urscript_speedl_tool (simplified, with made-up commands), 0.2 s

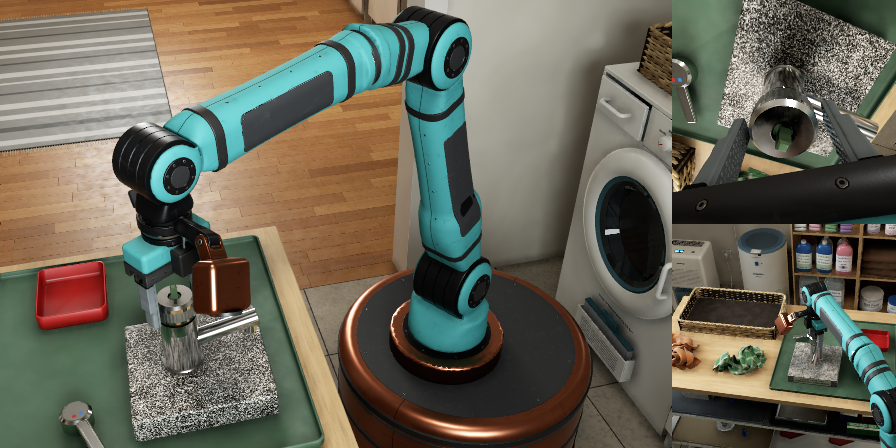R -216 708 831, -1 100 0, 66 1 75, 68. Camera 1712, 0 57 82, 100 -1 0

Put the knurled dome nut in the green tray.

speedl(in_tool([0.000, 0.000, 0.000, 0.00, 0.00, 0.00]), a=5)
rq_move(190)
